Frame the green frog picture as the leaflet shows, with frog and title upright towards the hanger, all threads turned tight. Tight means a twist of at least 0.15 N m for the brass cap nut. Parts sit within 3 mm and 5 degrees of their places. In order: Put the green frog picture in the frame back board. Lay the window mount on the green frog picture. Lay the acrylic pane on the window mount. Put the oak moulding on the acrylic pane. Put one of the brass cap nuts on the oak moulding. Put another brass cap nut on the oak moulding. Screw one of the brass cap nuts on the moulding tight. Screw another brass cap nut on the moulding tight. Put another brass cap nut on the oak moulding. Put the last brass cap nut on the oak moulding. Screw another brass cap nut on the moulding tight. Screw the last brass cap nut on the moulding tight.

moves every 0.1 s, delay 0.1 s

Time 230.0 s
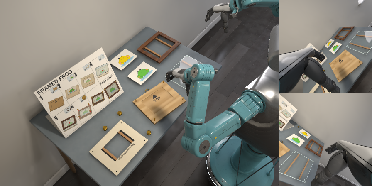C553 R594706506500600500437500578096t515488623i521606624m504606625e671686515 L544731430500600500562500422096t515512623i521394624m504394625e555736363

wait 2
L500501501
L499502502
L499503502501499499500
L499504503
L498505505501499499500
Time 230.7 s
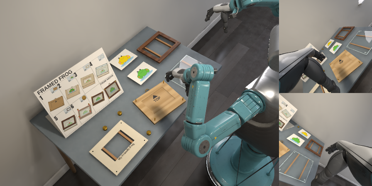C553 R594706506500600500437500578096t515488623i521606624m504606625e671686515 L543732431501600501563500422096t515512623i521394624m504394625e555737363

L498506506501499498500
L497507507501498498500
L497508508502498498500
Re500500500 L498509510502499498500e497507504
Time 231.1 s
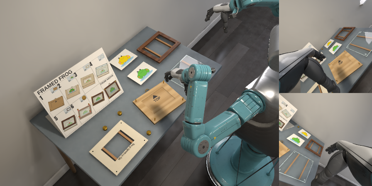C553 R594706506500600500437500578096t515488623i521606624m504606625e671686515 L542735435504600503565500424096t515512623i521394624m504394625e554738363

L499510512502499498500e495507505
L499510514502499498500e495506506
L499511515502499497500e495505506
L500512516e495505506
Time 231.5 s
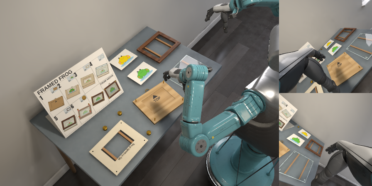C553 R594706506500600500437500578096t515488623i521606624m504606625e671685515 L542739439507600505566499425096t515512623i521394624m504394625e553740366

L500512517502500498500e495506507
L502511518502500498500e494505509
L503512519501500498500e494503509
L504512521501501498500e494502509
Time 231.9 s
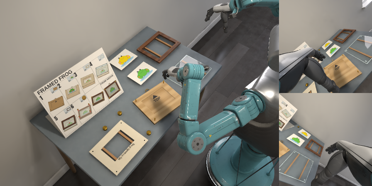C553 R594706506500600500437500578096t515488623i521606624m504606625e671685515 L543744447510599507566499425096t515512623i521394624m504394625e550742369

L505512522501501499500e494501509
L506511522501501499500e494499510
L507511521501502500500e495498509
L508511520e495498509
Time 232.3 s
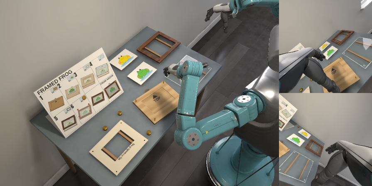C553 R594706506500600500437500578096t515488623i521606624m504606625e671686515 L546750458512599508564499423096t515512623i521394624m504394625e548742374

L508511519500502500500e496494508
L508510519e496492508
L509510517500502501500e496493510
L508511515499502502500e497491509
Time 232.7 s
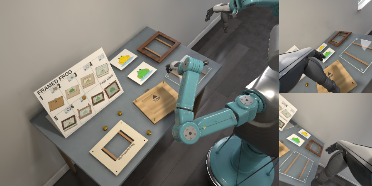C553 R594706506500600500437500578096t515488623i521606624m504606625e671686515 L549754465511599508563499422096t515512623i521394624m504394625e546739379

L507510514499501502500e497491508
L507509512499501502500e498488508
L506510510498501502500e498489506
L504509508499500503500e499489505
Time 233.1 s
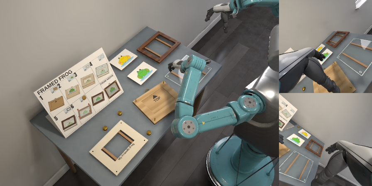C553 R594706506500600500437500578096t515488623i521606624m504606625e671685515 L552758470509600505561499421096t515512623i521394624m504394625e545735382

L503509506499500503500e499491504
Re500501500 L502508505499500502500e500490503
L502507504498500502500e501489502
L501506503e501490502
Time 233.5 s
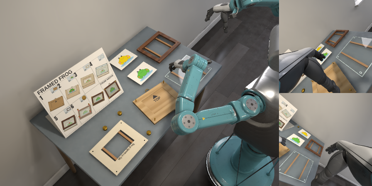C553 R594706506500600500437500578096t515488623i521606624m504606625e671685515 L553762473505600503561499421096t515512623i521394624m504394625e545730384

L501506502499499502500e501492501
L500506500499499502500e502492501
L499504500499499502500e502492500
L499503500e502493500
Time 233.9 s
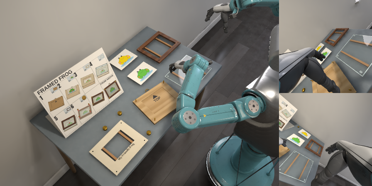C553 R593706506500600500437500578096t515488623i521606624m504606625e671686515 L553765474502600501562500422096t515512623i521394624m504394625e545727384

L499502500499500501500
L499502499499500501500
hold
L500501500
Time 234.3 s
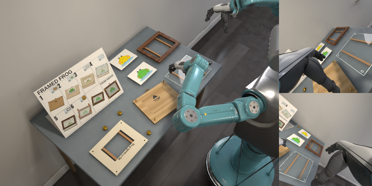C553 R594706506500600500437500578096t515488623i521606624m504606625e671685515 L553765473500600500562500422096t515512623i521394624m504394625e546726384

hold
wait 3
Li498500500m500512501
Li496500500m500543488
Li495500500m501558464
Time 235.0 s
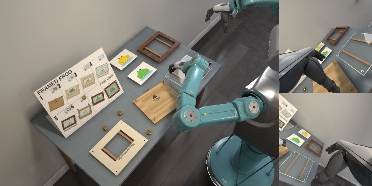C553 R594706506500600500437500578096t515488623i521606624m504606625e671685515 L553765473500600500562500422096t515512623i520394624m504402626e546726384

Lm502542455
Li498500500m502518467
hold
Lm500502493
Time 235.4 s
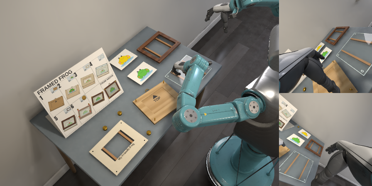C553 R594706506500600500437500578096t515488623i521606624m504606625e671685515 L553765473500600500562500422072t515512623i516395624m506455580e546726384

Lm500501495
Rm500499500
Ri498500500m500488501
Ri496500500m500457488
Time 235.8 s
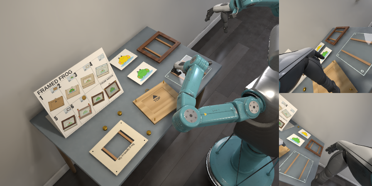C553 R594706506500600500437500578096t515488623i521606624m504605625e671685515 L553765473500600500562500422072t515512623i516394624m506457575e546726384

Ri495500500m501443464
Rm502458455
Ri498500500m502482467
hold
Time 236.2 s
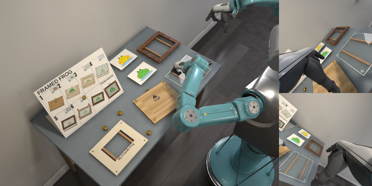C553 R594706506500600500437500578072t515488623i516604624m505546586e671685515 L553765473500600500562500422072t515512623i516394624m506457574e546726384

Rm500498493
Rm500499495
B501503502
B503512508
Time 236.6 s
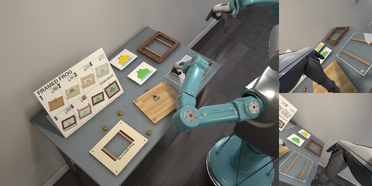C553 R594706506500600500437500578072t515488623i516605624m506543575e670685515 L553765473500600500563500422072t515512623i516394624m506457574e545726384

B505526517
B508540525
B510550531
B511555534
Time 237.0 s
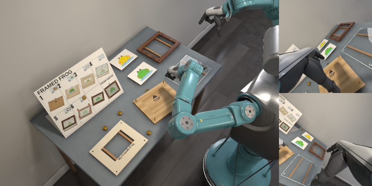C553 R577706494500600500433500574072t515488623i516606624m506543574e649685506 L538765459500600500567500426072t515512623i516394624m506457574e534726367

B511555535
B510551533
B508542527
B506531520
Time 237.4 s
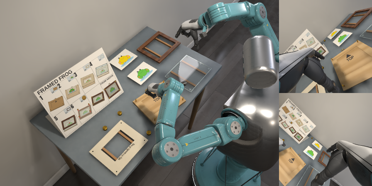C553 R548706471500600500425500567072t515488623i516606624m506543574e621685491 L513766432501600500574500433072t515512623i516394624m506457574e520726341

B504517511
hold
hold
hold
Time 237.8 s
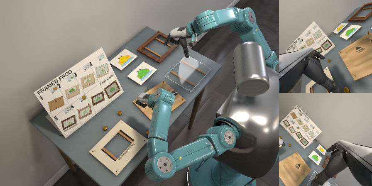C553 R541706464500600500424500564072t515488623i516606624m506543574e615685488 L507766425501600500576500435072t515512623i516394624m506457574e518726336

hold
hold
hold
hold
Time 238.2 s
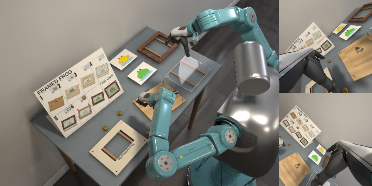C553 R542706465500600500424500564072t515488623i516606624m506543574e616685489 L508766425500600500576500435072t515512623i516394624m506457574e518726336

R497510508t500505501i500496501 L497504512501500499500t500495501i500504501
R494521516499500501500t500510501i500490501 L493509525t500490502i500510502
R491530526498500501500t500512501i500488501 L489513537502500499500t500488501i500512501
R490535530498500502500t500513500i500487500 L488515543503500498500t500487500i500513500
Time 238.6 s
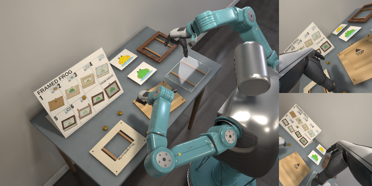C553 R539714471499600499424500564057t515497624i516595625m506543574e615689496 L505769435502600502576500435057t515503625i516405626m506457574e514724345

R490538530498500502500t500512500i500487500 L487516545503500498500t500490500i500511500
R490539531498500502500t500512500i500487500e503519528 L486517546503500498500t500489500i500512500e490497541
R489538531498500502500t500505500i500496500e504520526 L486517546504500498500i500506500
R490538531498500502500t501516499i501486499m500500498e503521524 L487516546504500498500t500491500i500508500m500500499
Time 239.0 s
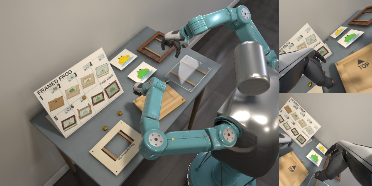C553 R535728483496600496424500564037t515510624i516581625m506543574e617698509 L500775452505600505576499435039t515491625i516418626m506457574e510723362

R489538531498500501500t500503500i500496500m500501500e503524523 L487516546504499498500t500501500i500502500m500499500
R489538531498500501500t499503500m500500501e503523520 L487516547504499498500t500498500i500503500
R489538531498500502500t499498500m500500501 L486517547504500499500t500498500
R490539531498500502500 L486516546503500499500
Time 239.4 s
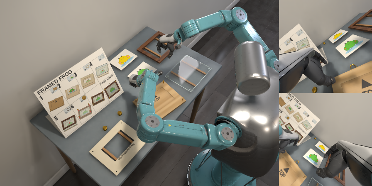C553 R531745496495600493423500564029t515516624i516576625m506544574e618708517 L495782472509599509577499436033t515487625i516422626m506456574e509727381

R490539531498500502500 L487516546503500498500t500494499i500507499m500501500
R490538531498500502500 L487516545504500498500t501483497i501518497m500501497
R489538531498500502500e501524511 L488514538504500499500t500499500i500499500m500501500
R489538531498500502500e501523509 L491510529i499492501m500500501
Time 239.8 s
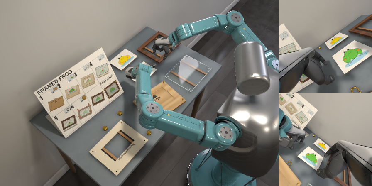C553 R526762510492599490423500564029t515516624i516577625m506544574e618720524 L490789492513598513576499436016t516476623i516434624m506457573e512734399

R490538530498500502500e501524508 L495505517t499508501
R490539531498500502500e498525506 L498502506501500500500
R489538531498500502500e498525504
R490537530499500502500e496525502
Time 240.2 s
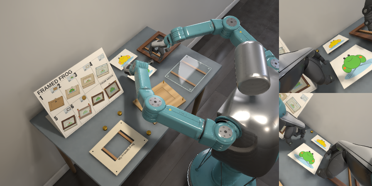C553 R521781525490598486423501564029t515516624i516577625m506544574e618730526 L488792498513598515576500435028t515483624i515423625m506457574e514736403

R491532526499500502500e496522500
R493524520499500502500
R496513510
hold
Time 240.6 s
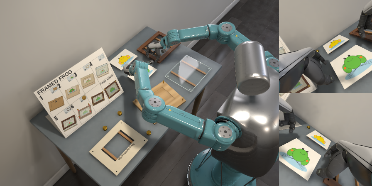C553 R518791533488598485423500564029t515516624i516577625m506544574e616738526 L488791498513598515576500435029t515483624i515423625m506457574e514736403

R500500500
hold
hold
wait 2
R500513499 L501513500
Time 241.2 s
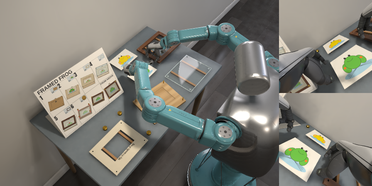C553 R518792533487598485423500564029t515516624i516577625m506544574e616738526 L488791498513598515576500435029t515483624i515423625m506457574e514736403

R499525499 L501525501500499500500e501509503
R498527499 L500528501
R499522500499501500500 L500523500
R500516500 L500516500
